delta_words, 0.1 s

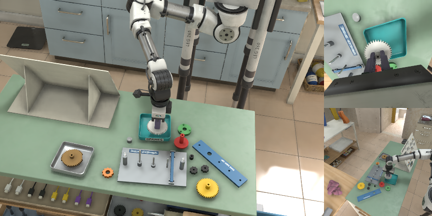R 46 1076 956, -1 100 1, 5 -1 100, 15. Base. Camera 2008, 4 72 69, 100 -6 0

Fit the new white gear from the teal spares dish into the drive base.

R right 13 up 16 near 50 close 15
